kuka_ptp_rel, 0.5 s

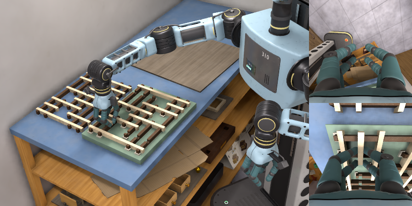R joints 80 25 -74 51 -104 92 -8, 619 -230 859, 0 1 -100, -85 -52 -1, 5, tips 18 -10 130, 19 11 131, -19 10 131, -19 -11 130. L joints 72 91 -61 132 -83 97 45, 342 331 944, 1 -1 -100, 100 5 1, 20, tips 19 18 131, 19 -18 131, -19 -18 131, -19 18 131. Torso joints 625. Base. Camera 956 1053 1911, -31 -74 -60, -90 42 -6

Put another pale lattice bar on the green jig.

R: PTP_REL {A1 -1.07, A2 -0.34, A3 -0.33, A4 -0.87, A5 -0.28, A6 -1.40, A7 -0.46}
R: GRIP(0.0)
L: PTP_REL {A1 0.00, A2 -0.10, A3 0.00, A4 -0.06, A5 -0.03, A6 0.04, A7 0.03}
